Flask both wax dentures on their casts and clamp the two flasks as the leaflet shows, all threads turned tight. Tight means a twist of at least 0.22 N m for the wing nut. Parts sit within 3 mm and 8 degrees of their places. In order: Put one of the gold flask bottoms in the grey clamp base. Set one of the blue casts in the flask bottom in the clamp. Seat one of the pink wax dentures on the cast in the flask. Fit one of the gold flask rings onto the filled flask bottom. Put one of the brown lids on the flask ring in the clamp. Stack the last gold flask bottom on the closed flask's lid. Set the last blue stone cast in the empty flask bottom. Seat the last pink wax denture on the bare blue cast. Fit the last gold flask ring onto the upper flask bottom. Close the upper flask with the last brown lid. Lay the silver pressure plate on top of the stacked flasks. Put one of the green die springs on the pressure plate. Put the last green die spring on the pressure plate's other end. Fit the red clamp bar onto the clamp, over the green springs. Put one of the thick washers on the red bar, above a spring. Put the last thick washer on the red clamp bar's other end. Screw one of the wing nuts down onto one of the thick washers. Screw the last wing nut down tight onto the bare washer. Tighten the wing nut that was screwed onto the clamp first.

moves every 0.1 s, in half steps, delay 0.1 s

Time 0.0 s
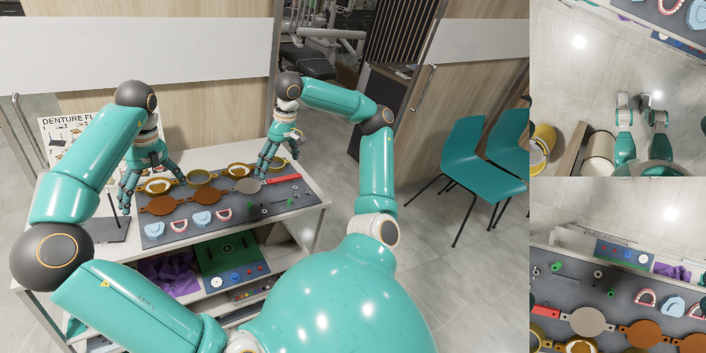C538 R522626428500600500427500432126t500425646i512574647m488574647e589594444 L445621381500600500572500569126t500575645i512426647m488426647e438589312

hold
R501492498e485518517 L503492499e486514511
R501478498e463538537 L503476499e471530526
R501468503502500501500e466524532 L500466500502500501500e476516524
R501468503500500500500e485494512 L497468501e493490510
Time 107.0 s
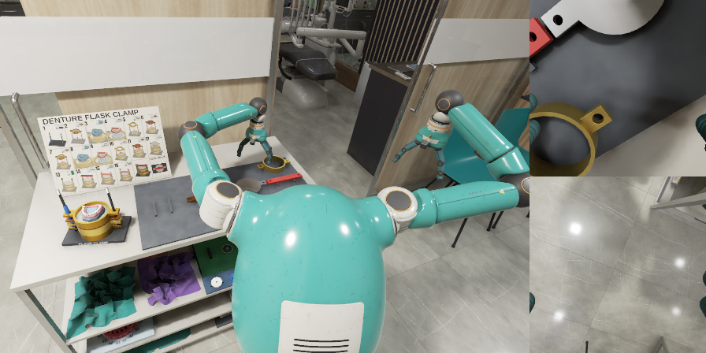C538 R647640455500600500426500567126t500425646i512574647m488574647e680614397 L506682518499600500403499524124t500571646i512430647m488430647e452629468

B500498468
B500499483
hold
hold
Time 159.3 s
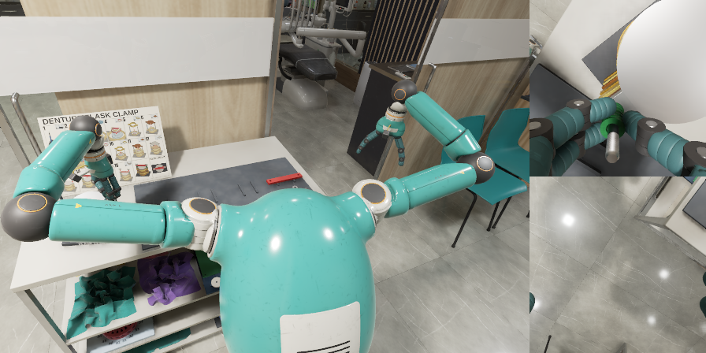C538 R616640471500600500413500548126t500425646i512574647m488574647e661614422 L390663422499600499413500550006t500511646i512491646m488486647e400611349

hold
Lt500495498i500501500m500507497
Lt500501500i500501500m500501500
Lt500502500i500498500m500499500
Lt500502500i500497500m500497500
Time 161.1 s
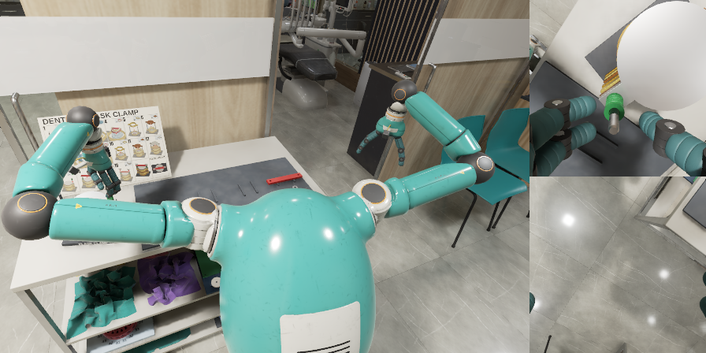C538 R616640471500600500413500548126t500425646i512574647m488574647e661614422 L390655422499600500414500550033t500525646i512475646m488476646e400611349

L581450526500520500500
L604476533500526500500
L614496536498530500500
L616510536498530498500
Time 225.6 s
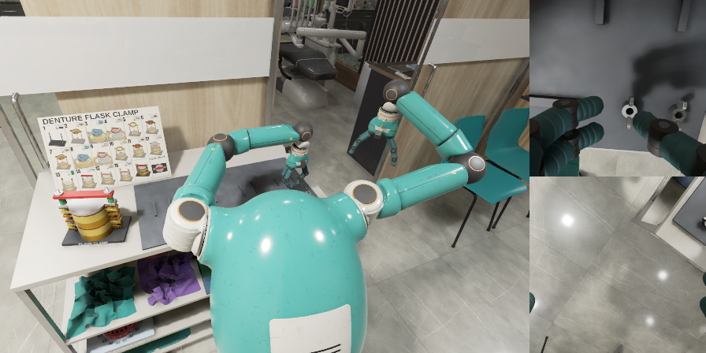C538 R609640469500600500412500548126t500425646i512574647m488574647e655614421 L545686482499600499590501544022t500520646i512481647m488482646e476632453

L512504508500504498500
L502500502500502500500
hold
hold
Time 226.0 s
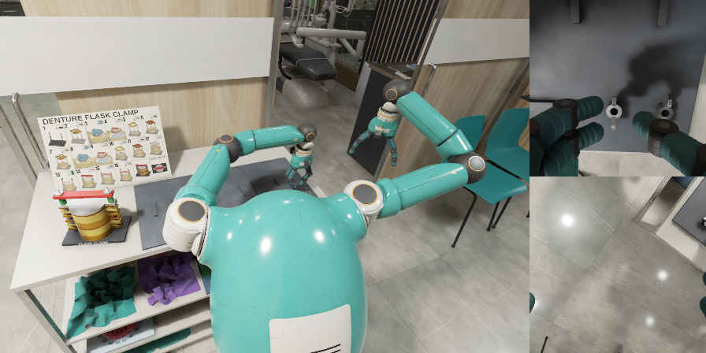C538 R609640469500600500412500548126t500425646i512574647m488574647e655614421 L548687483499600500591501541022t500520646i512481647m488482646e481633452

L504508494
L506522488500498500500
L505538486
L506548490500498498500
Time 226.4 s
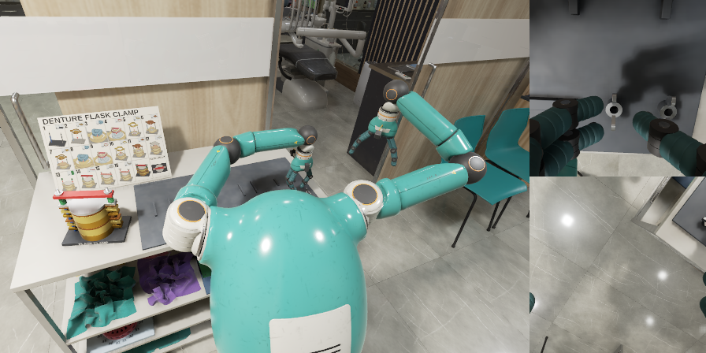C538 R609640469500600500412500548126t500425646i512574647m488574647e655614421 L548690481499600500591501542022t500520646i512481647m488482646e481634452

L504544494
L502528498
L500514498
hold
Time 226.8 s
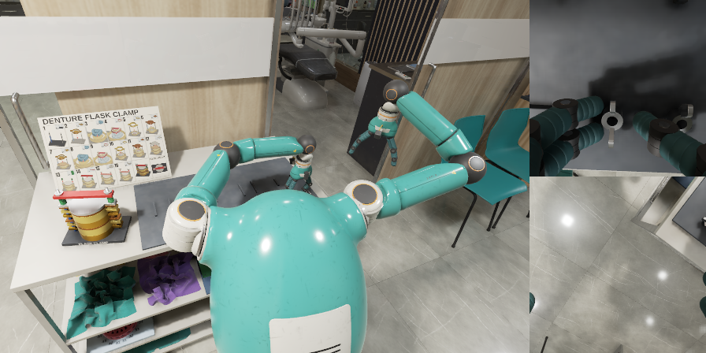C538 R609640469500600500412500548126t500425646i512574647m488574647e655614421 L549698480500600500591500542022t500520646i512481647m488482646e480639452

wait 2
Lt500495500i500505500m500504501
hold
Lt500495500i500505500m500505500
Lt500495500i500505500m500506500
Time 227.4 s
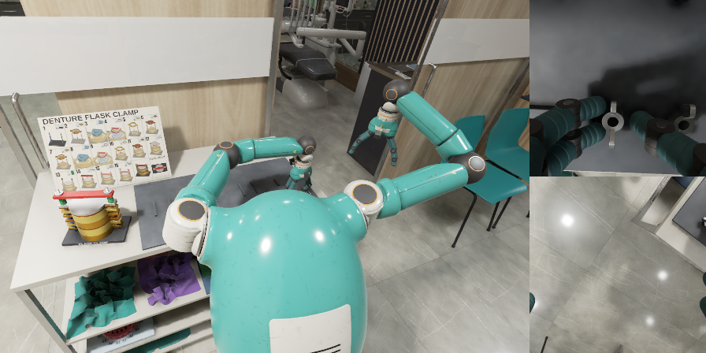C538 R609640469500600500412500548126t500425646i512574647m488574647e655614421 L549699480500600500591500542016t500517646i512484647m488484647e480639452

Lt500495500i500505500m500506500
Lt500497500i500506500m500506500
Lt500497499i500502499m500504499
Lt500492496i500505497m500507496
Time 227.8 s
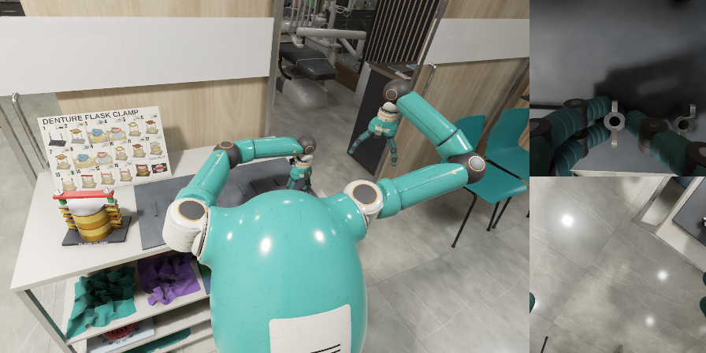C538 R609640469500600500412500548126t500425646i512574647m488574647e655614421 L549698480500600500591500542009t500514646i512488647m488488648e480639452

Lt500487494i500508496m500510495
Lt500486494i500510496
Lm500510496
hold
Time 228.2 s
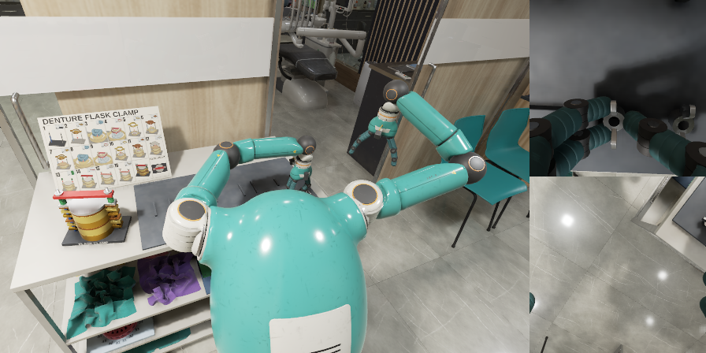C538 R609640469500600500412500548126t500425646i512574647m488574647e655614421 L549699480500600500591500542006t500512645i512488647m488489646e480639452

hold
L500488500i500511496
L498472500
L486452497
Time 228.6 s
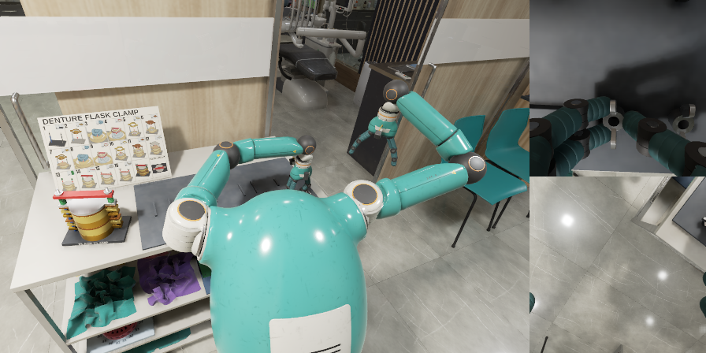C538 R609640469500600500412500548126t500425646i512574647m488574647e655614421 L549698480500600500591500542006t500512645i512488647m488489646e480639452

L468438489
L435442476500498500500
L407456468500496500500
L394464462500496500500
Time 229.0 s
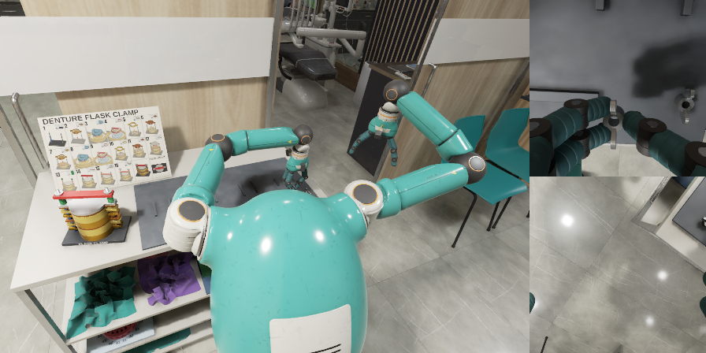C538 R609640469500600500412500548126t500425646i512574647m488574647e655614421 L542686477500600500590500543006t500512645i512488647m488489646e471632453

L392466462498496502500
L392468462498496502500
L390468460498496502500
L392466460498496500500
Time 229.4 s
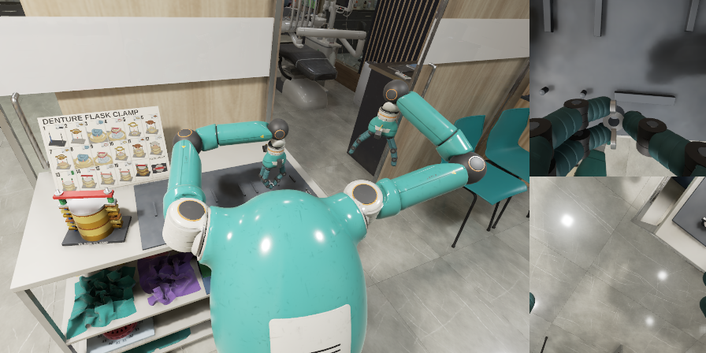C538 R609640469500600500412500548126t500425646i512574647m488574647e655614421 L518678469500600501589499546006t500512645i512488647m488489646e446629451

L392466462
L390468462498496502500
L390468460498496502500
L392468460498496500500
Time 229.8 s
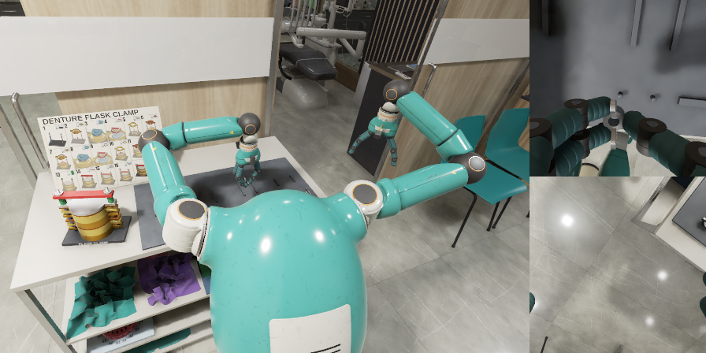C538 R609640469500600500412500548126t500425646i512574647m488574647e655614421 L494670461500600501588499548006t500512645i512488647m488489646e424626441

L392466462e413478417
L392466462498498502500
L392466460498496502500
L392468460498496500500
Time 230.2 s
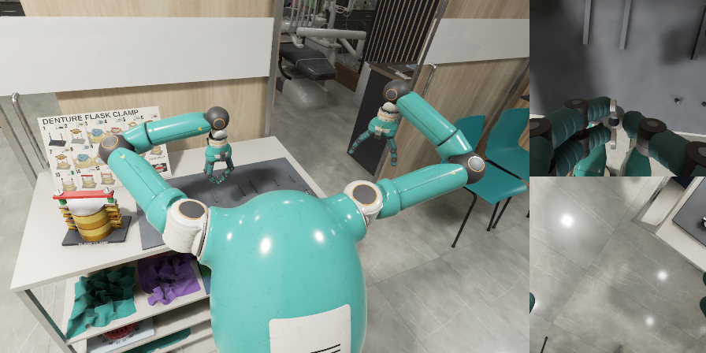C538 R609640469500600500412500548126t500425646i512574647m488574647e655614421 L470663452500600501587499550006t500512645i512488647m488489646e404622423

L392468462498496500500
L394466462
L394466462500496502500e467474381
L392466462500496502500
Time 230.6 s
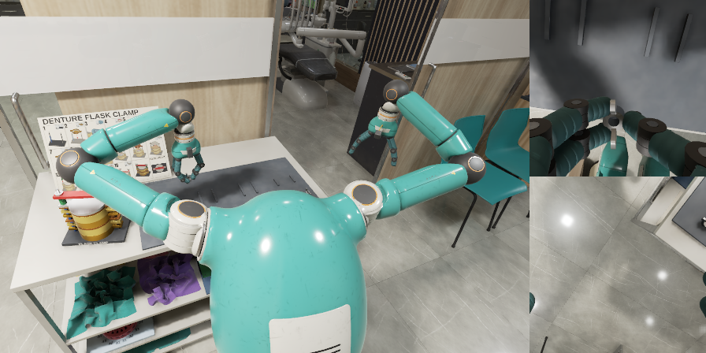C538 R609640469500600500412500548126t500425646i512574647m488574647e655614421 L447655443501600500585499553006t500512645i512488647m488489646e391619398

L392468462498496500500
L392470462498496500500
L392470462500496502500
L392472462500496502500
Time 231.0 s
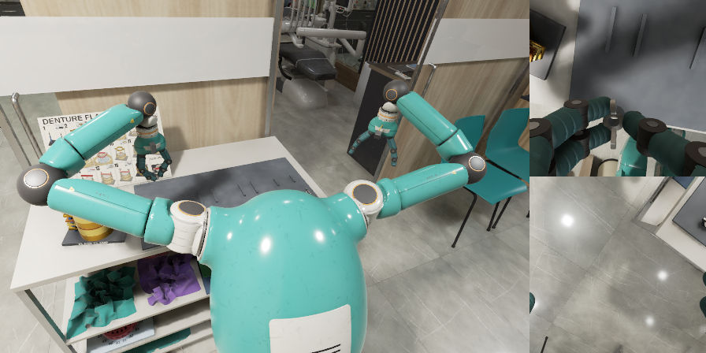C538 R609640469500600500412500548126t500425646i512574647m488574647e655614421 L423648434501600500583500555006t500512645i512488647m488489646e388613372

L394476462
L405480466500498502500e514490447
L421484471500498502500e509496466
L445488480
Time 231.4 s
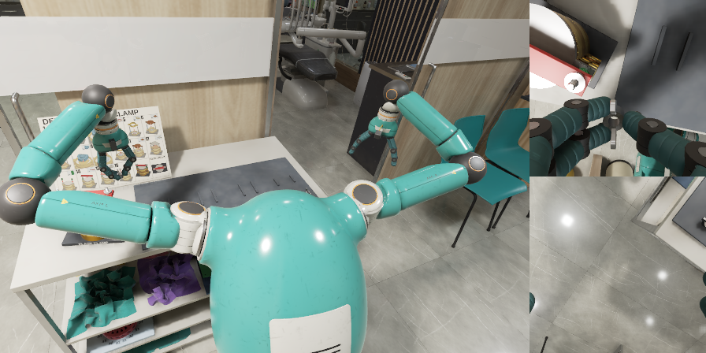C538 R609640469500600500412500548126t500425646i512574647m488574647e655614421 L400643425500600500582500557006t500512645i512488647m488489646e392610356

L466492489500498502500
L484498495
hold
hold
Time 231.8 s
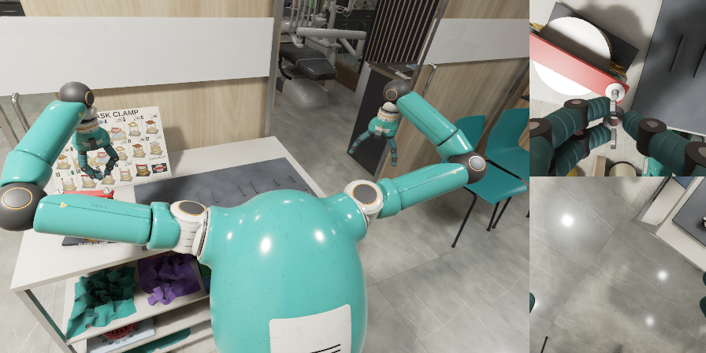C538 R609640469500600500412500548126t500425646i512574647m488574647e655614421 L391641422500600500581500558006t500512645i512488647m488489646e393609352

hold
hold
L502508500
L502520500
L500532500498500500500
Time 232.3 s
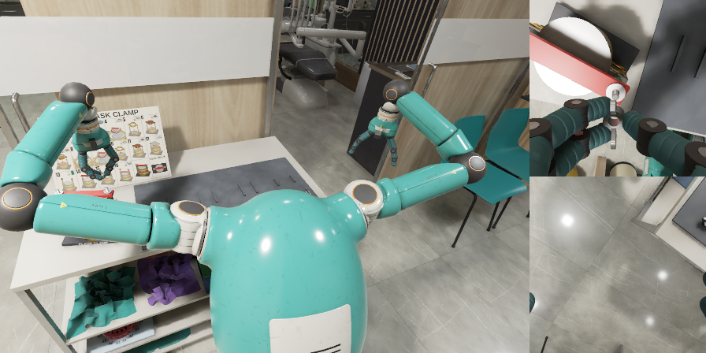C538 R609640469500600500412500548126t500425646i512574647m488574647e655614421 L391642422499600500581500558006t500512645i512488647m488489646e393609352

L500540500
L500534502
L500522500
L500512500
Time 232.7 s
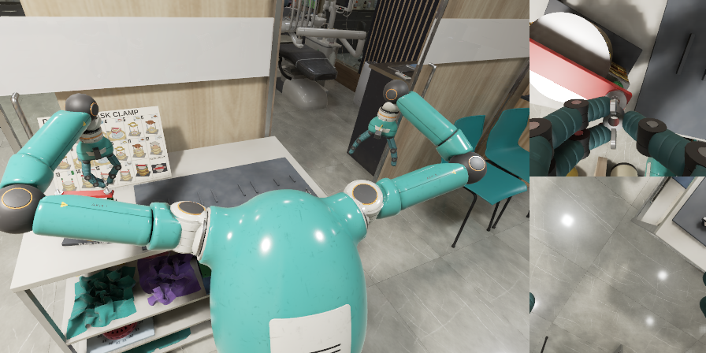C538 R609640469500600500412500548126t500425646i512574647m488574647e655614421 L391649422499600499581501558006t500512645i512488647m488489646e393609350

hold
Lt500488495i500512495m500509497
hold
hold
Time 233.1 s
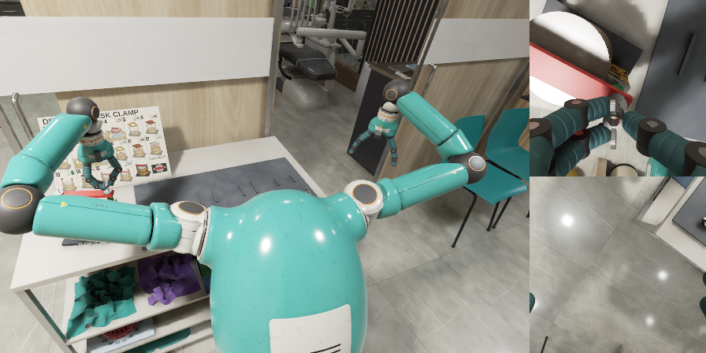C538 R609640469500600500412500548126t500425646i512574647m488574647e655614421 L391651422499600499581501558006t500512645i512488647m488489647e394608350

hold
L500502500
L500506500
L500510500
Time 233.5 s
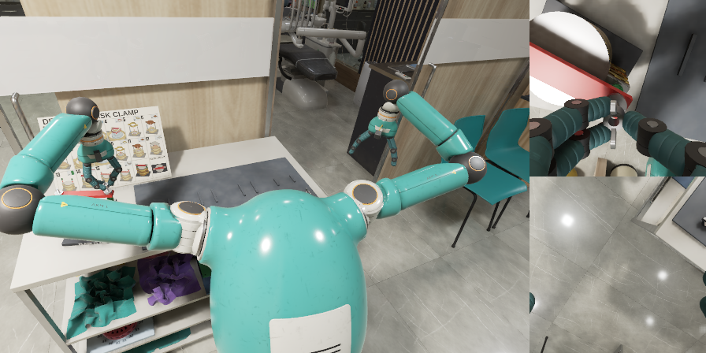C538 R609640469500600500412500548126t500425646i512574647m488574647e655614421 L391651422499600499581501558006t500512645i512489647m488489647e394608350

hold
hold
hold
L500506498
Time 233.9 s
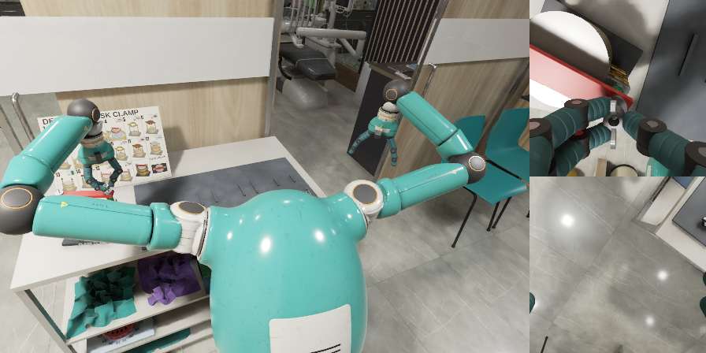C538 R609640469500600500412500548126t500425646i512574647m488574647e655614421 L391652422499600499581501558006t500512645i512489647m488489647e394608350

L500512498
L500510498
L500508498500506498500
L500506498500540498500
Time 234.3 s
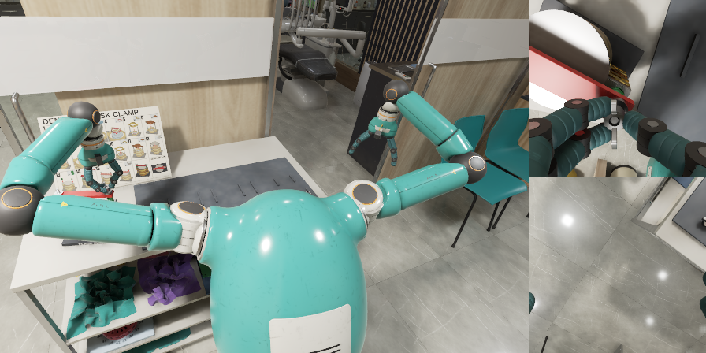C538 R609640469500600500412500548126t500425646i512574647m488574647e655614421 L391654422499600499582501558006t500512645i512489646m488490647e394608349

L500504496500574500500
L500504498500594500500
L500504498500596500500e498508498
L500504498500562500500m500506497
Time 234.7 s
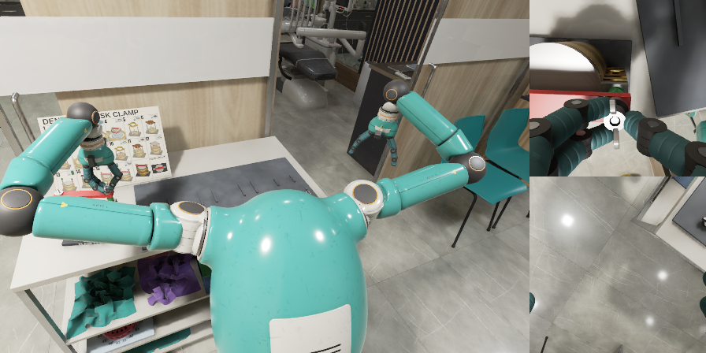C538 R609640469500600500412500548126t500425646i512574647m488574647e655614421 L391654422500600500600500506005t500512645i512489646m488491646e394608349

L500502498500524500500
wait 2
L500502500t500490496i500509496m500505498
L500502502t500497499i500503499m500502500
L496500500t500501500i500499500m500499500
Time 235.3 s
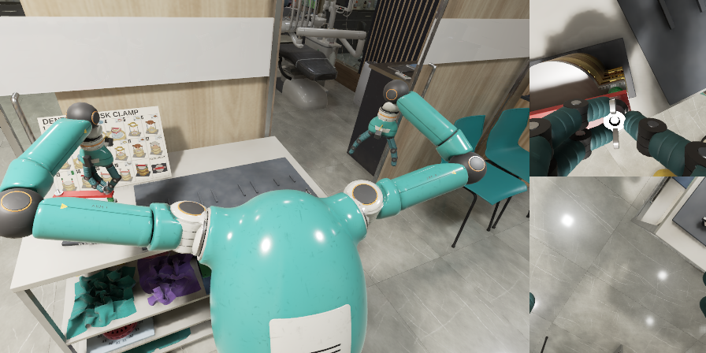C538 R609640469500600500412500548126t500425646i512574647m488574647e655614421 L391654422499600500599501487006t500512645i512488646m488491646e394609348

L490498500t500502500i500498500m500498500
L488496498t500503500i500497500m500496500
L486494497t500502499i500495500m500495500
L486494493t500509499i500488500m500487500
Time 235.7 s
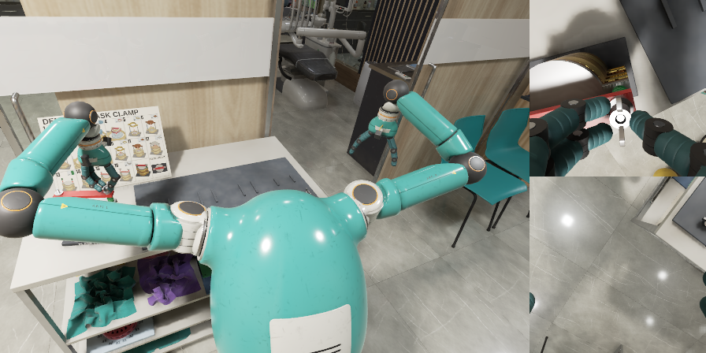C538 R609640469500600500412500548126t500425646i512574647m488574647e655614421 L390653421500600500599500487014t500518647i512486646m488488646e394609349

L486496491t500514498i500486500m500484500
L480498489500502500500t500513498
L473500487t500506499
L470500493500502500500t500499500
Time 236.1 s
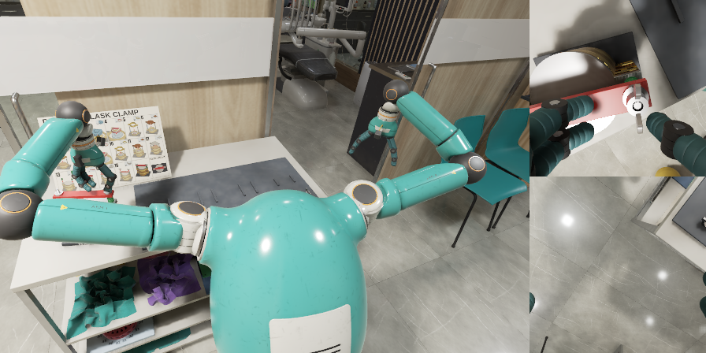C538 R609640469500600500412500548126t500425646i512574647m488574647e655614421 L386653419500600500599500486043t500533645i512473647m488473646e395609347

L468500503
L473502517500502500500t500495500
L479502525500502500500t500494500
L491500534500502500500t500494500
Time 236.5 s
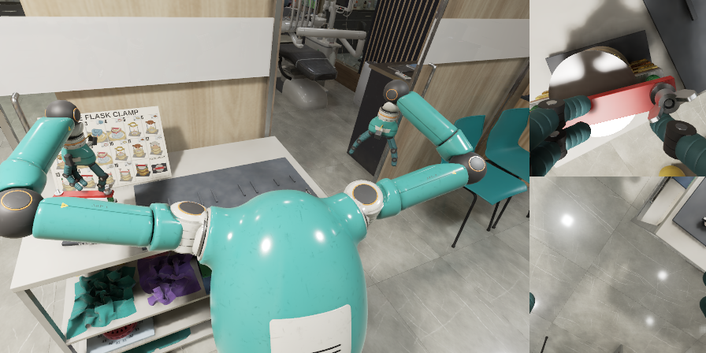C538 R609640469500600500412500547126t500425646i512574647m488574647e655614421 L380653420500600499599500485045t500533646i512471647m488471646e394609348

L503500538500502502500t500494500
L517502533500502502500
L527502523t500499500
L534500511502502500500t500502500
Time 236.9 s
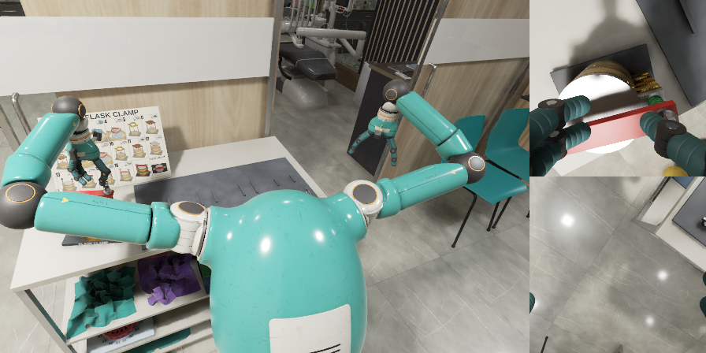C538 R609640469500600500412500548126t500425646i512574647m488574647e655614421 L381653427500600499599500483037t500525645i512471647m488471646e392610355

L536500499t500504500
L531500485500502500500t500506501
L521500475t500507501
L509500468t500507501
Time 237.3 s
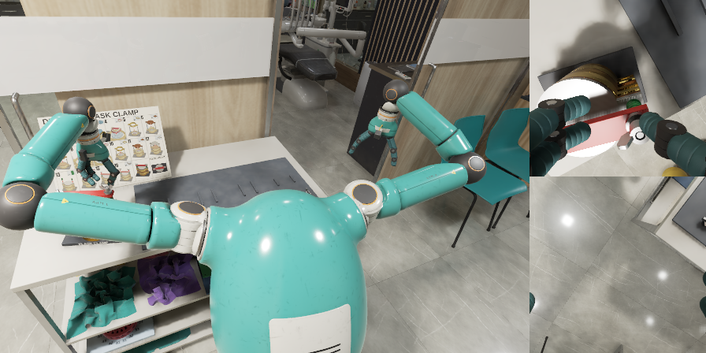C538 R609640469500600500412500548126t500425646i512574647m488574647e655614421 L387653426499600499598500481038t500527645i512471647m488471646e392610354

L497502466500502498500e511498468
L485502471t500504501e507502476
L475500479500502500500
L470500493t500499500
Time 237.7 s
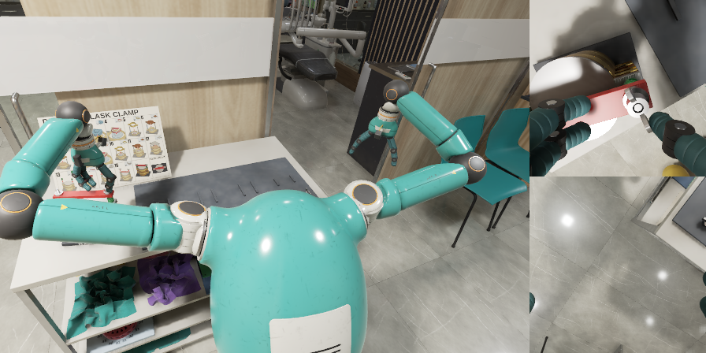C538 R609640469500600500412500548126t500425646i512574647m488574647e655614421 L386653420500600500598500480046t500534646i512471647m488471646e394609348

L468502505500504500500
L473502519t500496499
L481500527t500494499
L493500534500502502500t500493499
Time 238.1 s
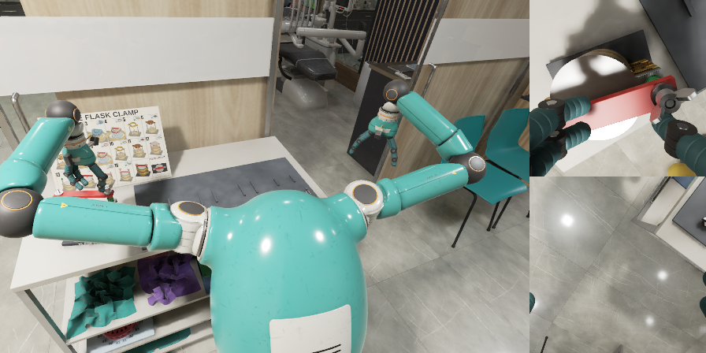C538 R609640469500600500412500547126t500425646i512574647m488574647e655614421 L379653421500600499598499478047t500535646i512471647m488471646e394610349

L507502540t500494499
L521502535500500500500
L531500523502502500500t500498500
L534500507t500501500
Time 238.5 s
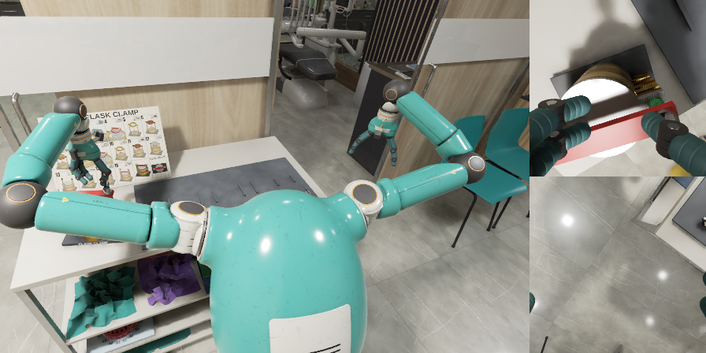C538 R609640469500600500412500548126t500425646i512574647m488574647e655614421 L381653427500600499597500477038t500526645i512471647m488471646e391611355

L536500493500502500500t500503501
L529500483t500505501
L521500475500502500500t500506501
L507500468t500506501
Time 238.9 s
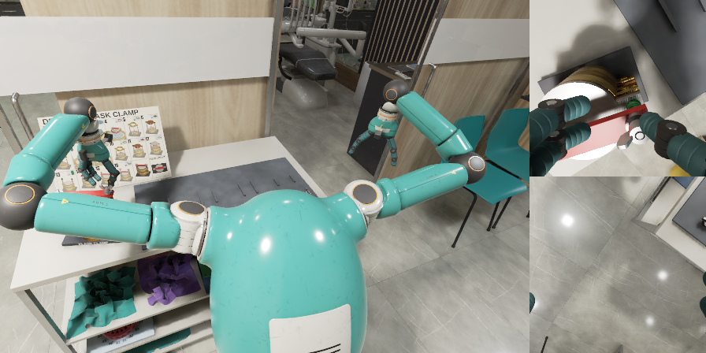C538 R609640469500600500412500548126t500425646i512574647m488574647e655614421 L387653426500600499597500475038t500526645i512471647m488471646e392610354

L493500466500502498500t500506501
L481500473
L473500481500502500500
L470502495
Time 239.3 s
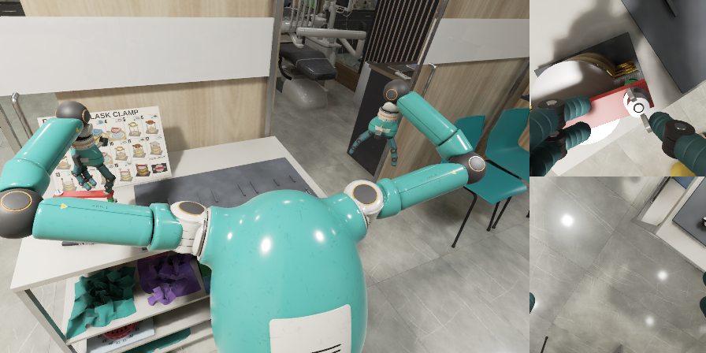C538 R609640469500600500412500548126t500425646i512574647m488574647e655614421 L385653420500600500597500474046t500534646i512471647m488471646e394609348

L468502507500502500500t500497500
L475502519500504500500t500496500
L483500529t500494499
L497500536t500493499
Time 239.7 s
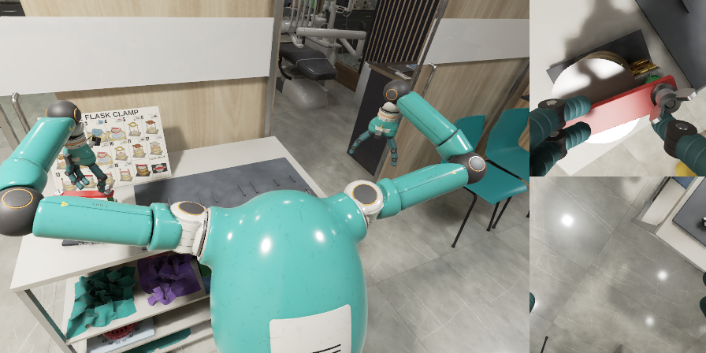C538 R609640469500600500412500547126t500425646i512574647m488574647e655614421 L379653421500600499596499472047t500535646i512471647m488471646e393609350

L509502540502502502500t500494499
L523502531
L531500519500500500500
L536500505500502500500
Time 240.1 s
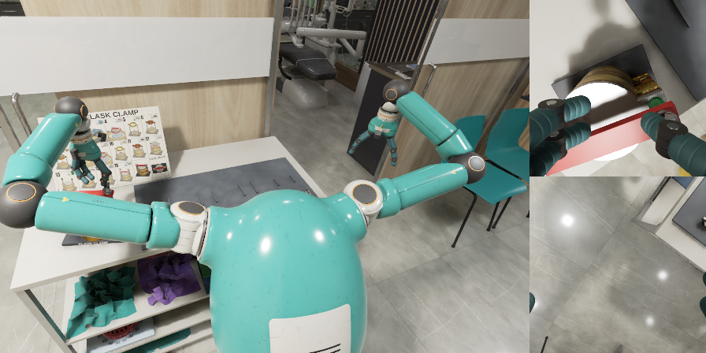C538 R609640469500600500412500548126t500425646i512574647m488574647e655614421 L382653428500600499596500471038t500526645i512471647m488471646e391611355

L536500493t500503501
L527500481t500505501
L519500471500502500500t500506501e507500474
L505500466t500507501e509500468
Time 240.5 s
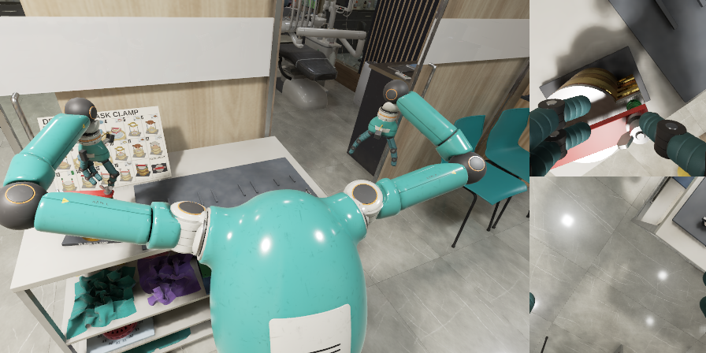C538 R609640469500600500412500548126t500425646i512574647m488574647e655614421 L387653426499600499595501470038t500526645i512471647m488471646e392610354

L491500468500502498500t500506501
L481502475500502498500
L473502483500502500500
L468500497t500499500
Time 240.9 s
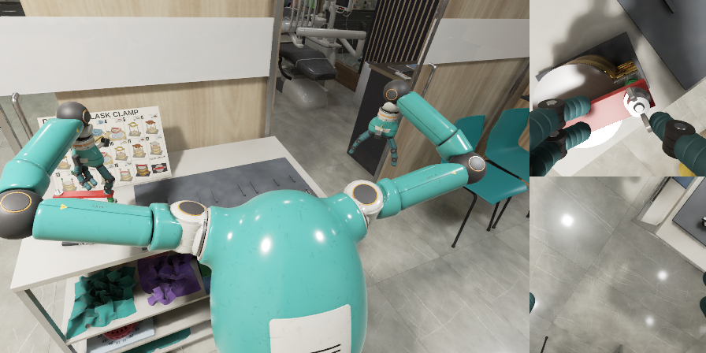C538 R609640469500600500412500548126t500425646i512574647m488574647e655614421 L385654420500600500595500468046t500534646i512471647m488471646e394610348

L468500511500502500500t500497500
L477502523500504500500t500496499
L487502531t500494499
L499500536t500493499
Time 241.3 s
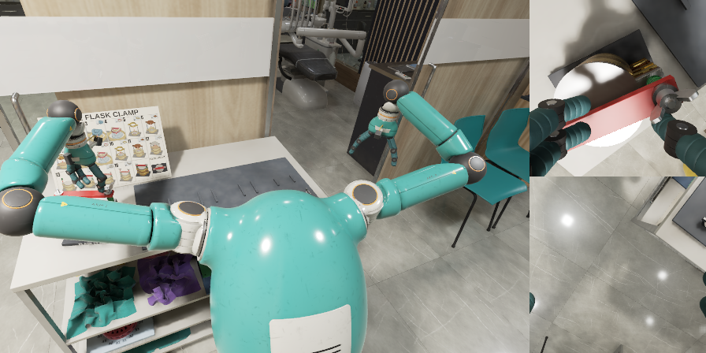C538 R609640469500600500412500547126t500425646i512574647m488574647e655614421 L379654422500600499594499467046t500535646i512471647m488471646e393610350

L513500538502502500500t500494499
L525502529
L533500517
L536500501500502500500t500502501
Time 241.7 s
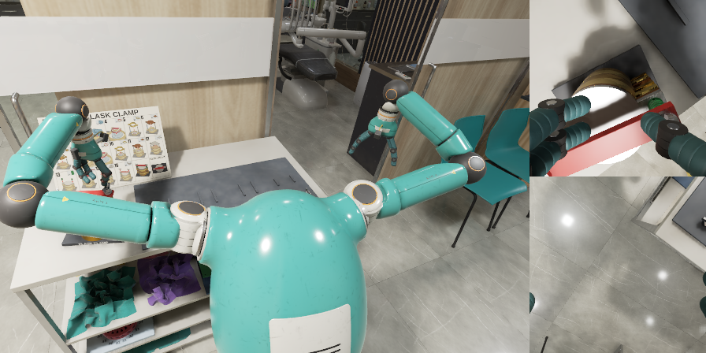C538 R609640469500600500412500548126t500425646i512574647m488574647e655614421 L382654429500600499594500465038t500526644i512471647m488471646e391611356

L534500489t500504501
L525500479500502500500t500506501
L517500471t500507501
L507502474t500507501
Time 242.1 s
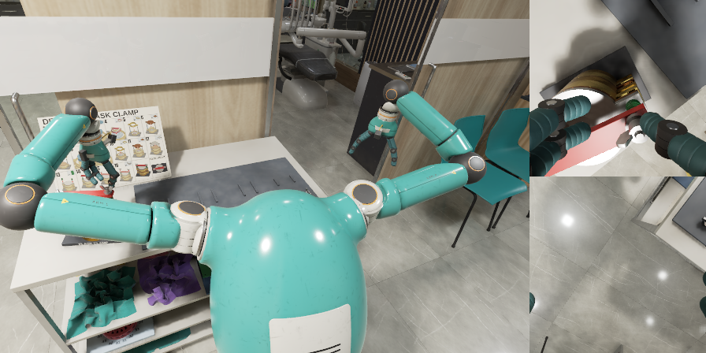C538 R609640469500600500412500548126t500425646i512574647m488574647e655614421 L388654426500600499593500464039t500527645i512471647m488471646e392611354

L503500482
L512492492
L520486497500502500500t500502501
L514490501t500499500
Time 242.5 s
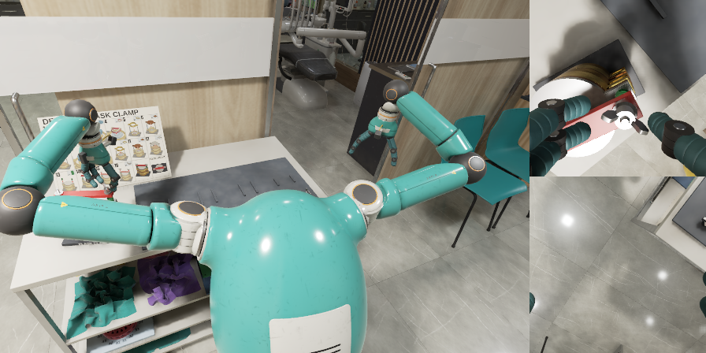C538 R609640469500600500412500548126t500425646i512574647m488574647e655614421 L390653423500600499593500464044t500533646i512471647m488471646e393610350

Lt500498500
hold
Lt500498500
L500498500t500495500i500504500m500504500
L500488500t500489500i500505500m500510500
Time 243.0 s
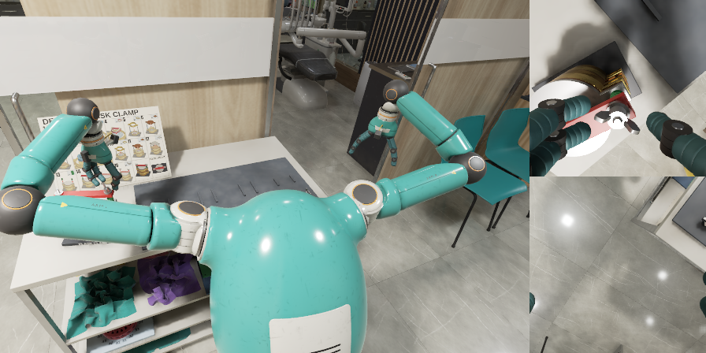C538 R609640469500600500412500548126t500425646i512574647m488574647e655614421 L391652423500600500593500463043t500531646i512471647m488471646e393610351

L504476502500498500500t500494500i500505500m500504500
L524468511500492500500t500494499i500505500m500505500
L549466526500486500500t500497500i500505500m500503500
L578478541500480500500t500498500i500501500m500501500
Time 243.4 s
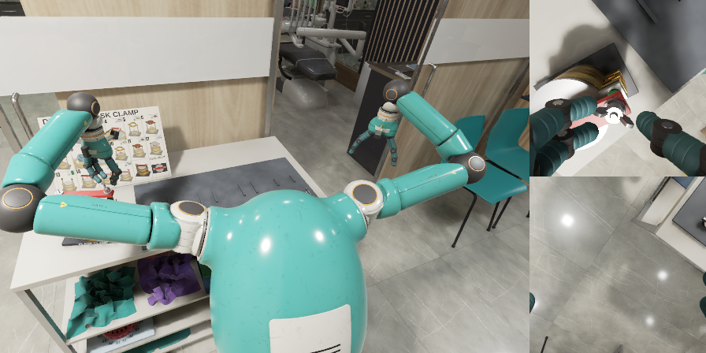C538 R609640469500600500412500548126t500425646i512574647m488574647e655614421 L393647424500600500594500465029t500523646i512477647m488478646e392610353

L598496552500472500500t500495498i500503499m500503499
L604510554500470500500t500499500i500502500m500501500
L606518554500470498500t500496499i500503499m500502499
L604528554500470498500t500494498i500505499m500505499e500514598
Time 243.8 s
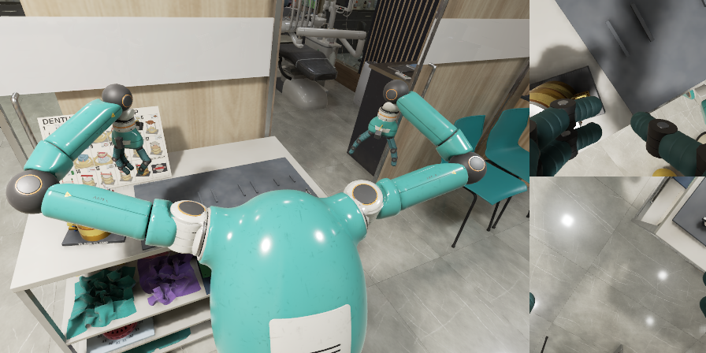C538 R609640469500600500412500548126t500425646i512574647m488574647e655614421 L413645435499600500599501484021t500519645i512480646m488481646e389613370

L602538552500470500500t500502501i500500501m500500501
L600542552500470500500i500499501m500499501
L598546550500472498500
L598546550500472498500
